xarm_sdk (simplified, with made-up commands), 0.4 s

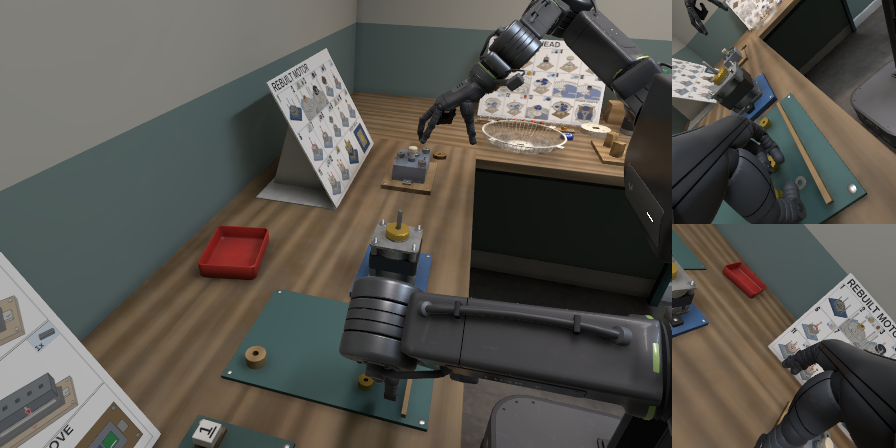R 452 -117 173, 0 0 -100, 98 18 0, 81, tips 13 -11 103, 20 88 105, 6 90 105, -8 34 56, -18 33 50. L 464 385 32, 0 0 -100, -4 100 0, 12, tips 14 -22 91, 14 -57 92, 6 -37 62, -8 -34 56, -18 -33 50. Base. Camera 438 774 482, 23 -83 -51, -96 -27 2
right.set_servo_cartesian([452.1, -117.4, 172.8, -179.9, 0.0, 100.3])
right.set_gripper_position(850)
right.move_thumb(12.7, -10.6, 103.2)
right.move_index(20.3, 88.0, 104.7)
right.move_middle(5.6, 90.0, 105.2)
right.move_ring(-8.4, 33.9, 55.7)
right.move_little(-17.9, 32.5, 49.8)
left.set_servo_cartesian([463.7, 385.3, 32.0, 179.8, 0.1, -177.5])
left.set_gripper_position(130)
left.move_thumb(14.4, -21.9, 90.7)
left.move_index(14.4, -56.7, 91.6)
left.move_middle(5.6, -37.1, 61.8)
left.move_ring(-8.1, -34.0, 55.7)
left.move_little(-18.3, -33.2, 50.2)
base.move(0.0, 0.0, 0.0)

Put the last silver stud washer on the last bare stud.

right.set_servo_cartesian([452.3, -117.4, 172.7, -179.9, 0.0, 100.3])
right.move_index(20.5, 89.2, 104.2)
right.move_middle(5.7, 90.0, 105.2)
right.move_ring(-8.4, 34.0, 55.8)
right.move_little(-17.6, 32.6, 49.2)
left.set_servo_cartesian([469.0, 383.6, 24.1, 179.8, 0.1, -177.5])
left.set_gripper_position(133)
left.move_thumb(14.5, -22.3, 91.0)
left.move_index(15.1, -57.0, 91.5)
left.move_middle(5.6, -37.1, 61.9)
left.move_ring(-8.1, -33.6, 55.5)
left.move_little(-18.1, -33.1, 49.4)
